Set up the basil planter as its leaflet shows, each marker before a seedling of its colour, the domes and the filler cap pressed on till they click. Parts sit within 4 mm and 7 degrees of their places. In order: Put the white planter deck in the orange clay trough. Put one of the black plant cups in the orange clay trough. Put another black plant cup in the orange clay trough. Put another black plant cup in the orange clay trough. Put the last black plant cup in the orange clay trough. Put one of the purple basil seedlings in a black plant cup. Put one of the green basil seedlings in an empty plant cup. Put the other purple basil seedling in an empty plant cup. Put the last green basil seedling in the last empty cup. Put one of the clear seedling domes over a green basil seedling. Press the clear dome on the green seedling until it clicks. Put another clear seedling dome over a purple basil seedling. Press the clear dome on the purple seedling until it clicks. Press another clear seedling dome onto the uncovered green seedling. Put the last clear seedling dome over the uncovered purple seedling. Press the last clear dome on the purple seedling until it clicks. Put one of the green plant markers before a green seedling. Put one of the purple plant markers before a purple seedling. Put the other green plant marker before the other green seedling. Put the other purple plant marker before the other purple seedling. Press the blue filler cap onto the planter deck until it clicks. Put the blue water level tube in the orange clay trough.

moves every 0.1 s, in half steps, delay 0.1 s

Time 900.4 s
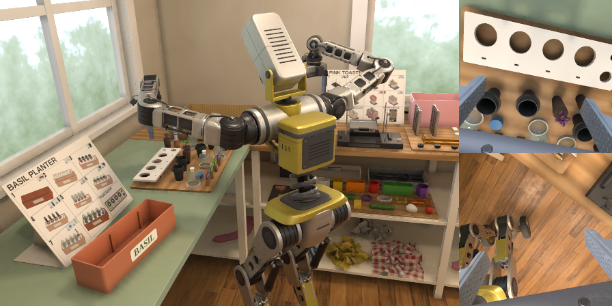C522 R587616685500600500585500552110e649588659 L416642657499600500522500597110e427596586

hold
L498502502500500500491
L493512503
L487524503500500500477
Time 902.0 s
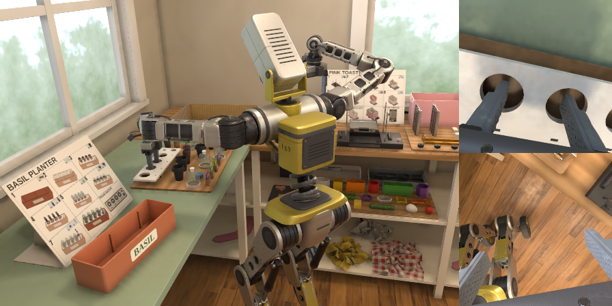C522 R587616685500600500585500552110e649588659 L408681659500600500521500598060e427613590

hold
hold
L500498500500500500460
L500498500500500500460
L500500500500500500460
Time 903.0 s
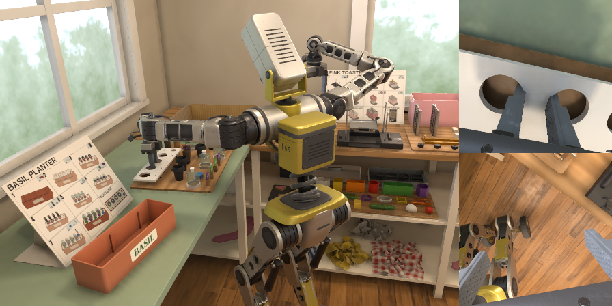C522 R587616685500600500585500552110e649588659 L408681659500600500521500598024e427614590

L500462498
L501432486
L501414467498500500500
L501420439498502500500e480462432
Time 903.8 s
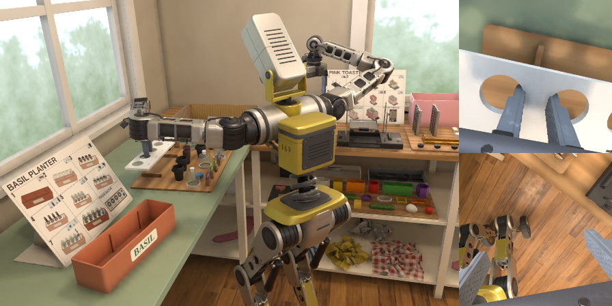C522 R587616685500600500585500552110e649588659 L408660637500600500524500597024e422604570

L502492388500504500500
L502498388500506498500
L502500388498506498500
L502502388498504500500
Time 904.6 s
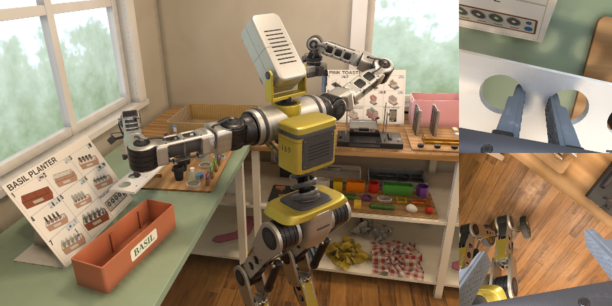C522 R587616685500600500585500552110e649588659 L408659589500600500531500595024e431611524

L502500388498506500500
L502500390
L502500390500504500500e571524438
L502500390500504500500e571516446
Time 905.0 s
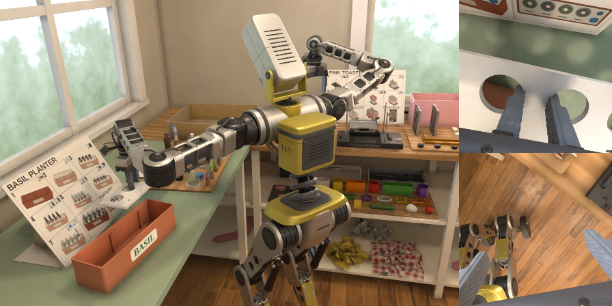C522 R587616685500600500585500553110e649588659 L408659564500600500534500594024e445615506

L502500390498504500500e570498452
L502500388498504500500e569484458
L502500388500504500500e570478462
L502500390500504500500e566488470
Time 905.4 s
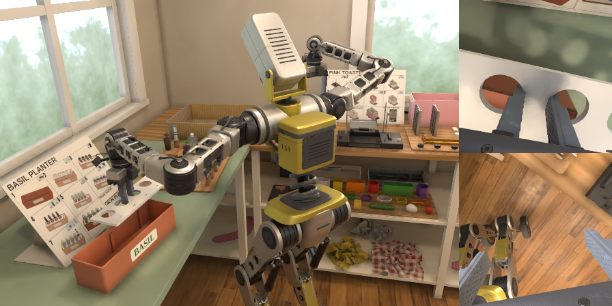C522 R587616685500600500585500552110e649588659 L408659540500600500538500593024e461616495

L502500390498504500500
L501504392498504500500
L502506398500504500500
L501506422500504500500
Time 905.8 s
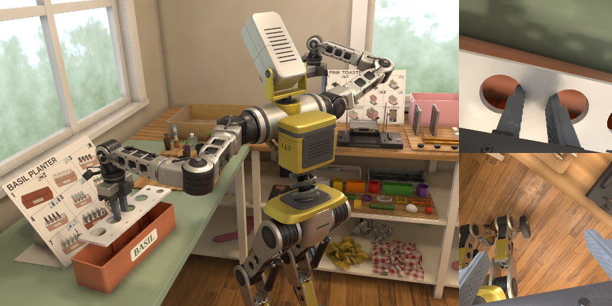C522 R587616685500600500585500552110e649588659 L408660516500600500541500591024e473614489

L501508451
L501506478e504506499
hold
hold
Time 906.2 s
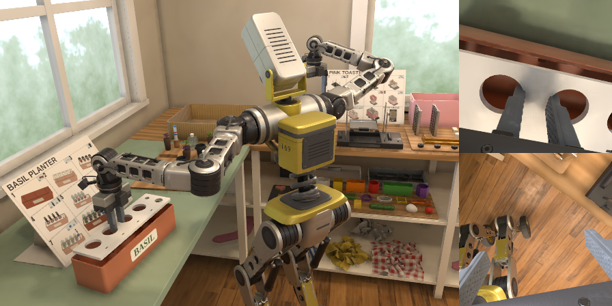C522 R587616685500600500585500552110e649588659 L409662507500600500542500591024e478614488

hold
hold
hold
L500508502
L499516504502502500500
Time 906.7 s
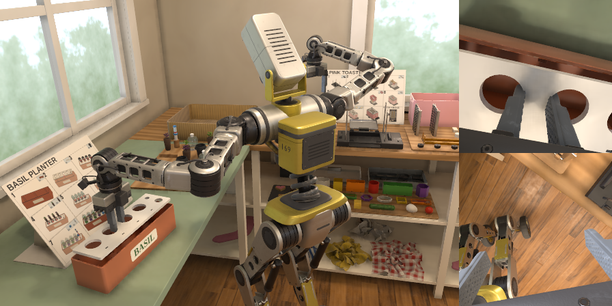C522 R587616685500600500585500552110e649588659 L409662507500600500542500591024e478614488

L499520504
L500520502
L500518500
L500516500
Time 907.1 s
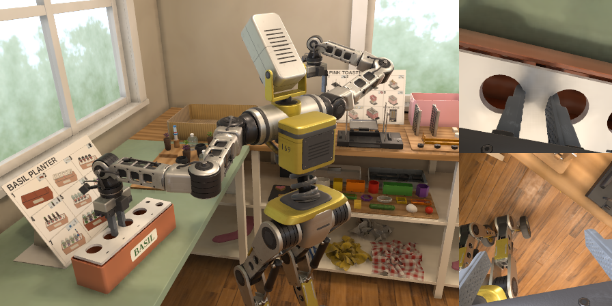C522 R587616685500600500585500553110e649588659 L408666508500600500543500590024e478615488

L500514500
L500514500
hold
hold
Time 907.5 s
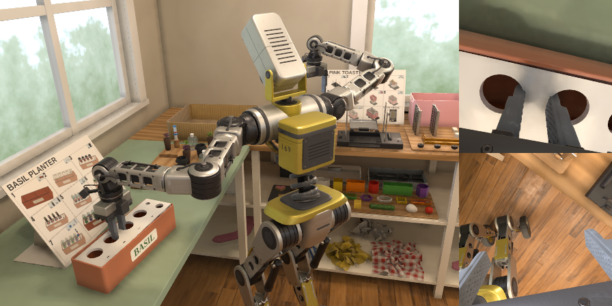C522 R587616685500600500585500553110e649588659 L408668507500600501543499590024e478616488

hold
hold
L500506498
L500506498496500501500
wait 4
L500502498498500500500
L500498498
L500496498500500500500
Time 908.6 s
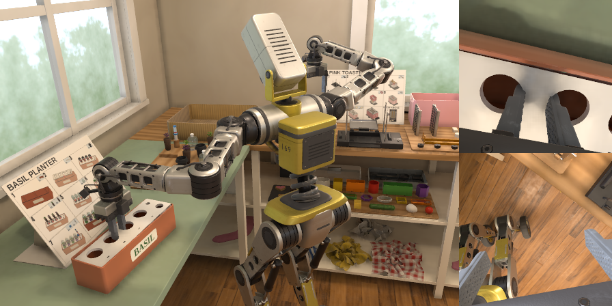C522 R587616685500600500585500552110e649588659 L408668507500600501543499590024e478616488

L500494498
hold
hold
hold
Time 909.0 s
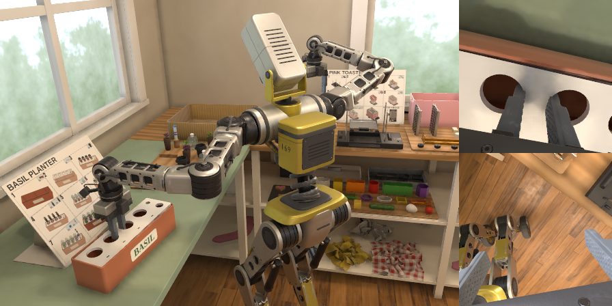C522 R587616685500600500585500552110e649588659 L408668507500600501543499590024e478616488

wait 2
L500500498498498500500
hold
L501502496496498501500
L501504496
L501506496496500501500
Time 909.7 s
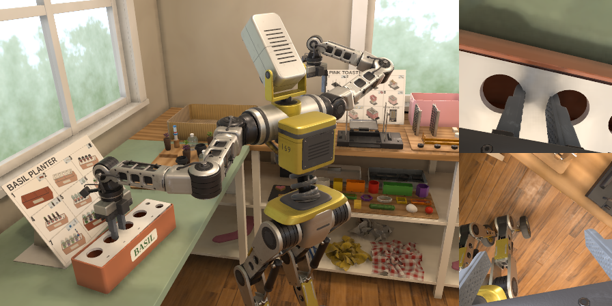C522 R587616685500600500585500552110e649588659 L408668507499600500543500590024e478616488

L499506496494500501500
hold
L501502496
hold
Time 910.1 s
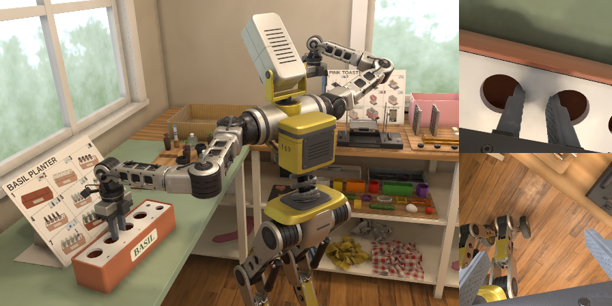C522 R587616685500600500585500553110e649588659 L408669507499600498543503590024e478616488

hold
L500498500500500500500
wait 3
L500500500500500500528
hold
hold
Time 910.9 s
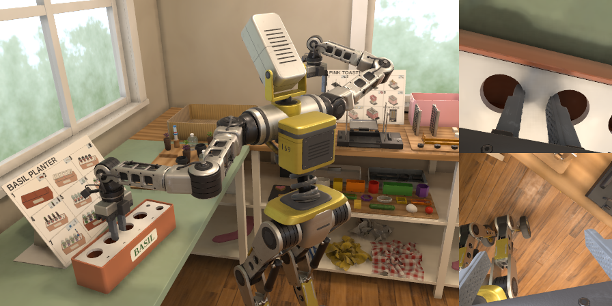C522 R587616685500600500585500553110e649588659 L408669507499600498543503590038e478616488

hold
L500494500
L500480498502500498500
L504468511505498497500
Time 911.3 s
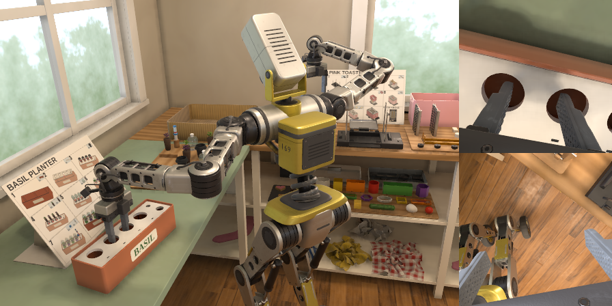C522 R587616685500600500585500552110e649588659 L408668507499600498543502590052e478615488

L509462543
L517464573500496500500
L523476591
L523488599500494500503e476504507
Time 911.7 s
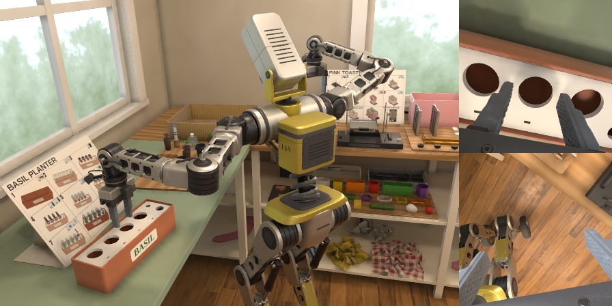C522 R587616685500600500585500552110e649588659 L411661518500600499541501591052e477613488

L524494604500494498500e462508512
L524498606500494498500
L524500606
L524498604502496500500
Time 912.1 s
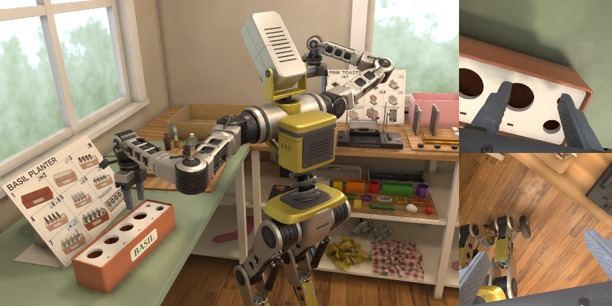C522 R587616685500600500585500552110e649588659 L416659541500600499537501593055e469613491

L524498604502494500500
L524500604502494500500e430500540
L524500604500494498503
L524498604500494498500
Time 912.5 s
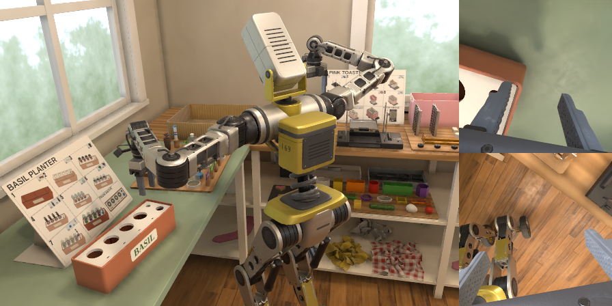C522 R587616685500600500585500553110e649588659 L422659563500600499533501594055e455612498

L524498604502494500500
L524500604502494500500
L524500604500494500500
L524500604
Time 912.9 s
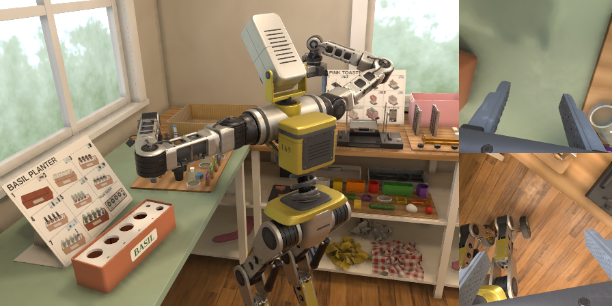C522 R587616685500600500585500552110e649588659 L427659586500600499529501596058e439611513

L524498604502496500500
L524500604502494500503
Re500498500 L524502604502494500500e460492606
L524504604502494500500e471490604
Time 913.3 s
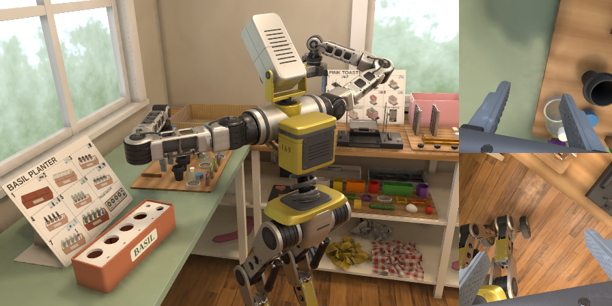C522 R587616685500600500585500552110e649588659 L433659609500600499525501597061e426610535

L523508601502494500500e481494606
L520514586
L514518558500498500500
L508518530
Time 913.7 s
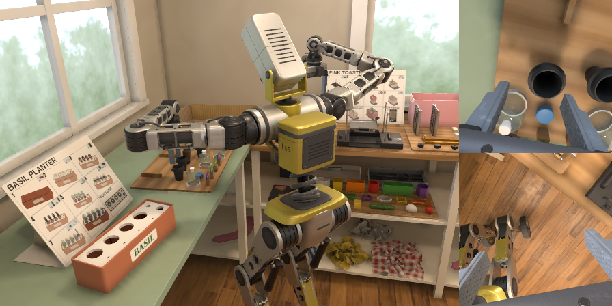C522 R587616685500600500585500552110e649588659 L438661629500600499522501598061e421609557

L504510511
hold
hold
L498508500502500498500
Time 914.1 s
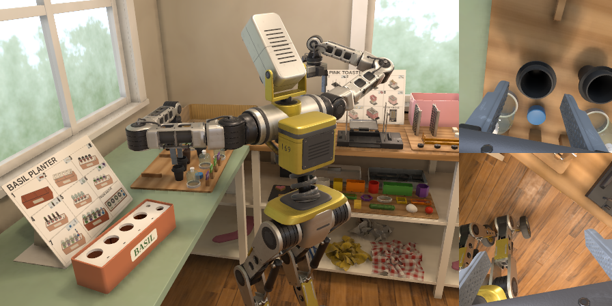C522 R587616685500600500585500553110e649588659 L439663631500600499522501598061e421610562

L498518502
L498530500
L500538500
L500534500
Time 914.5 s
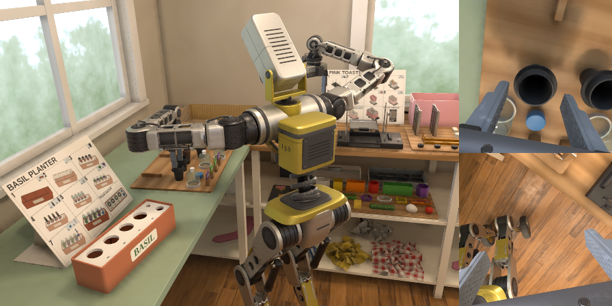C522 R587616685500600500585500552110e649588659 L438668631501600500522500598061e421611561

L500524500
hold
hold
L500500500502500500500
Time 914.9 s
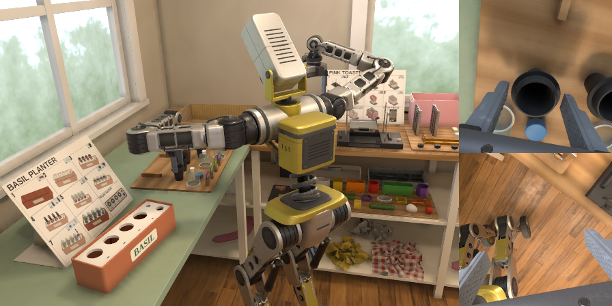C522 R587616685500600500585500552110e649588659 L438672631501600500522500598061e421613561

hold
hold
L500500500500500500477
hold
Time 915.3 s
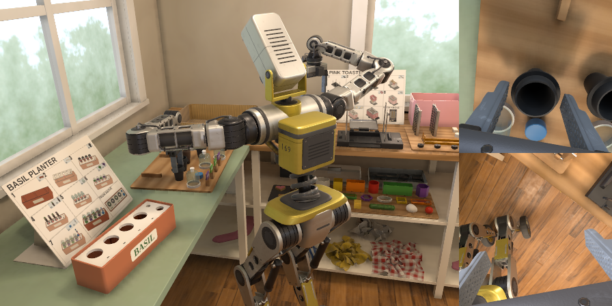C522 R587616685500600500585500552110e649588659 L438672631500600501522499598060e421613561

hold
hold
L500498500
L500484500
L498464498498500500500
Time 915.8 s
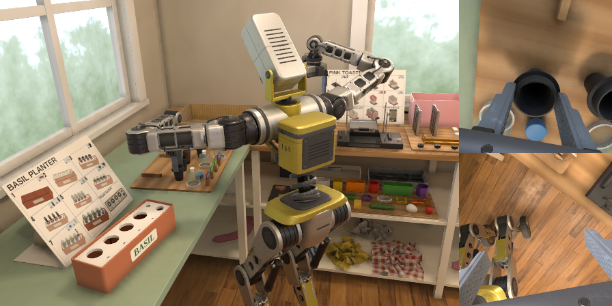C522 R587616685500600500585500552110e649588659 L438672631501600501522499598046e421613561

L494440480498502502500
L490424461
L484430435500504500500
L480446416
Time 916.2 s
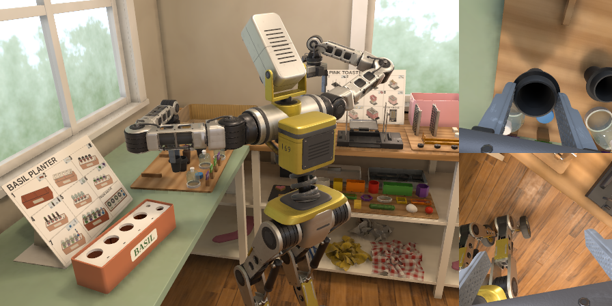C522 R587616685500600500585500552110e649588659 L437658625500600500523500597046e421609557

L476462403498504500500
L475474398498506500500
L474484396498506500500
L474490396500506500500
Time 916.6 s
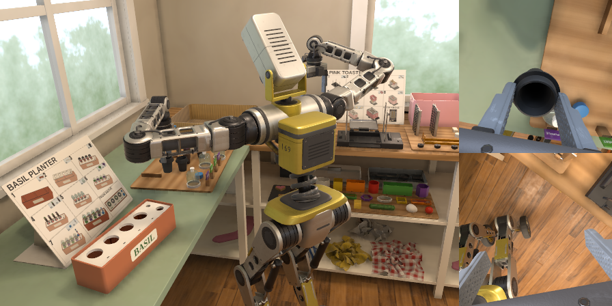C522 R587616685500600500585500552110e649588659 L431651604500600500526500596046e425608536

L474494394500506500500
L474494394498504500500e561514411
L474494396498504500500e564520422
L474494396498506500500e569520427
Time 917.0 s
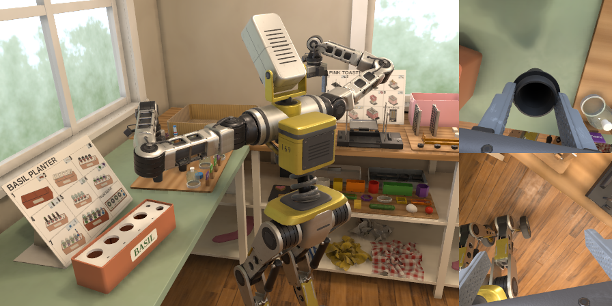C522 R587616685500600500585500552110e649588659 L426649584500600500530500596046e437610514

L476496396e570502435
L476498396500504500500e577480437
L474496396500506500500e581464446
L474492396500506500500e577456456
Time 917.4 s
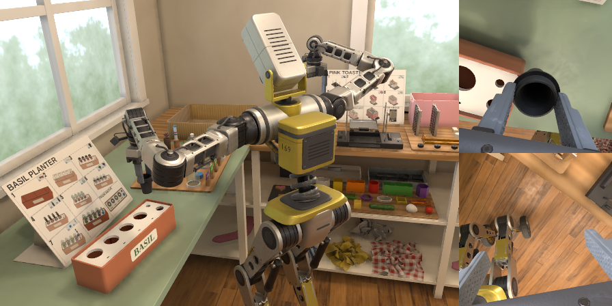C522 R587616685500600500585500553110e649588659 L420648558501600501534499594046e453611499

L474494396498506502500e567470468
L474494396
L474494396500504500500
L474496394500506500500
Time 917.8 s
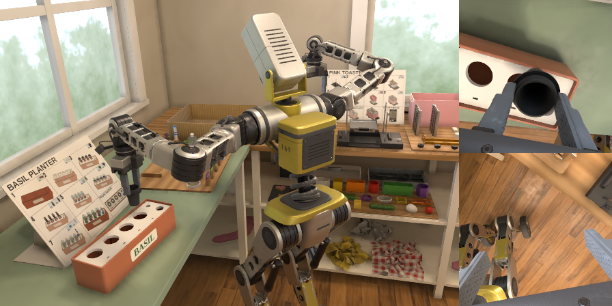C522 R587616685500600500585500552110e649588659 L414647536500600500537500593046e468605492

L474496396498506502500
L474498396498506502500
L475502398498506500500
L476506405
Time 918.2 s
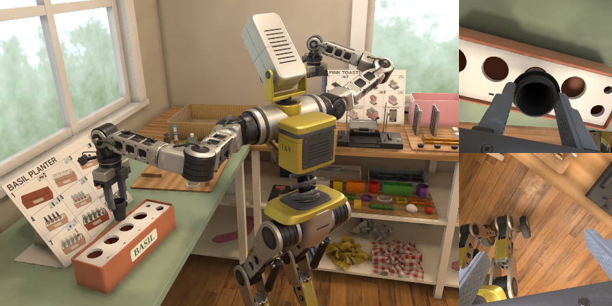C522 R587616685500600500585500552110e649588659 L408646513500600500541500591046e474604489

L483510431500502500500e498510500
L489512459500502502500
L494510482498502502500
hold
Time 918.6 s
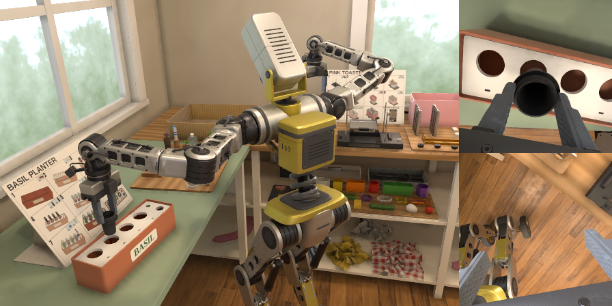C522 R587616685500600500585500553110e649588659 L405648500500600500543500590046e475606489

L500500500
hold
L500502500
L500512502
L500524502
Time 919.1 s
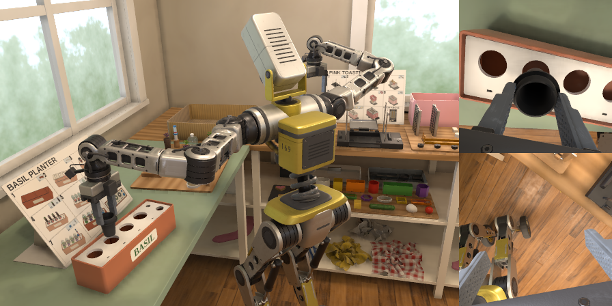C522 R587616685500600500585500553110e649588659 L405649499500600500543500590046e475606489

L500540500
L500552500502500498500
L500550500
L500542500500500500500
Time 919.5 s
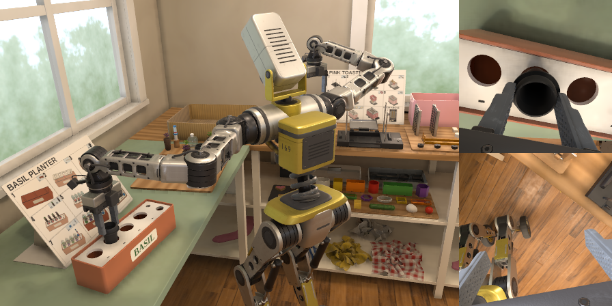C522 R587616685500600500585500552110e649588659 L405658500501600501543499590046e475608489

L500532500
L500522500
L500512500
hold
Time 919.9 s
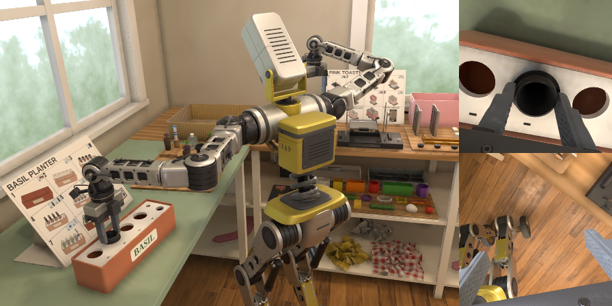C522 R587616685500600500585500552110e649588659 L404665499500600500543500590046e476610489

hold
hold
L500500500500500500512
hold
hold
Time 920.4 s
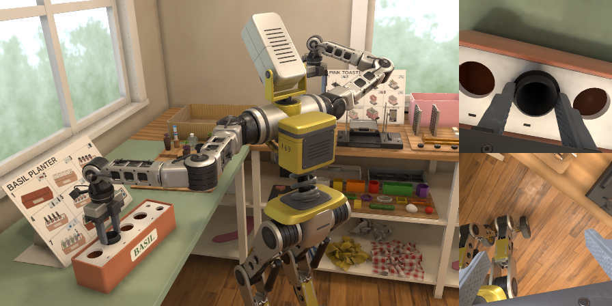C522 R587616685500600500585500552110e649588659 L405665499500600500543500590058e476610489

hold
L500490500
L500476500
L504462517
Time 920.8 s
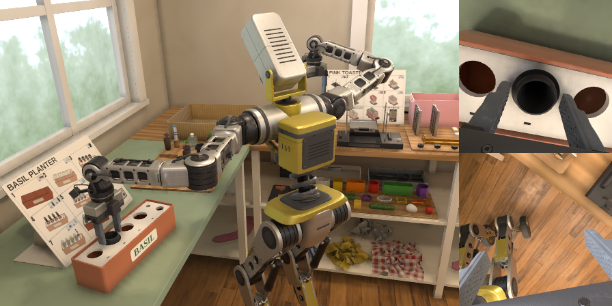C522 R587616685500600500585500552110e649588659 L405663499500600500543500590058e476610489

L509454545500498500500
L515460571
L519478590500496500500e491502502
L521494599
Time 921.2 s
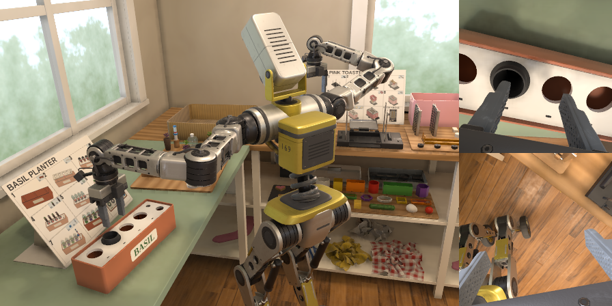C522 R587616685500600500585500552110e649588659 L407655511500600500542500591058e475607489

L522502603500496500500
L522504603500496498500
L522504603502496498500
L522502603502496500500
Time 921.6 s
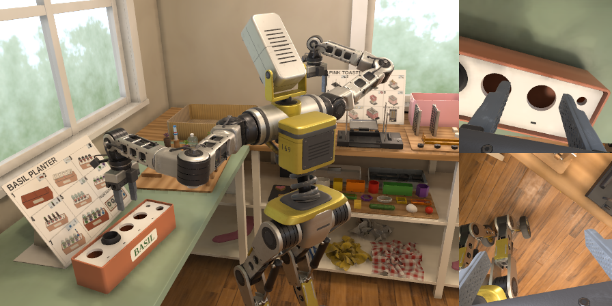C522 R587616685500600500585500552110e649588659 L412655533500600500539500592058e471607490

L523502601500494500500e451504520
L523504601e441508528
L520504603502496500500
L520502603502496500500
